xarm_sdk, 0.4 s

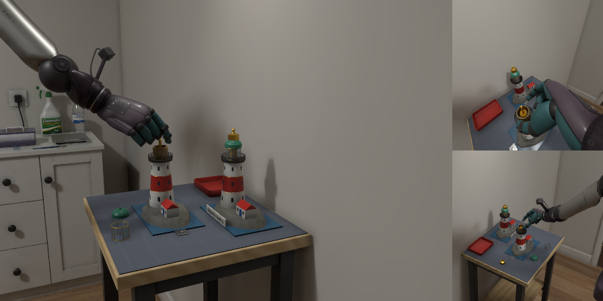R 603 31 181, 53 42 -73, 63 -78 0, 32, tips 15 14 124, 15 78 126, 6 43 74, -10 40 66, -21 39 59. Base. Camera 469 -854 346, 31 92 -22, 95 -32 1
arm.set_servo_cartesian([602.9, 31.0, 181.0, 179.8, -42.9, 38.8])
arm.set_gripper_position(283)
arm.move_thumb(14.7, 13.9, 124.4)
arm.move_index(15.1, 78.5, 125.6)
arm.move_middle(6.0, 43.2, 74.3)
arm.move_ring(-10.4, 40.0, 65.7)
arm.move_little(-21.4, 39.1, 59.2)
base.move(0.0, 0.0, 0.0)

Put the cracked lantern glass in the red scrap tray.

arm.set_servo_cartesian([609.0, 35.7, 157.6, 179.8, -42.9, 38.8])
arm.set_gripper_position(220)
arm.move_thumb(14.7, 17.2, 124.4)
arm.move_index(15.1, 74.2, 125.6)
arm.move_middle(6.0, 44.2, 74.5)
arm.move_ring(-10.0, 40.9, 66.2)
arm.move_little(-21.4, 39.1, 60.2)
base.move(-0.1, -0.1, 0.0)
